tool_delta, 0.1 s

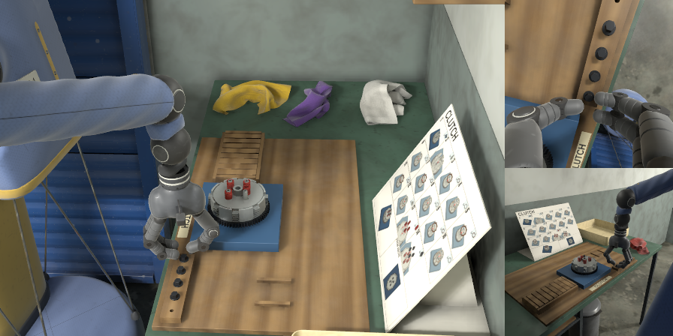R -172 966 1138, 0 100 0, -99 0 -13, 14, tips 0 -20 159, 15 17 160, -15 17 160. Base. Camera 1805, -2 56 83, 100 3 0

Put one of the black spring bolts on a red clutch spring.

R500500508500500500496t500504500i500497501m500496501 B500500500
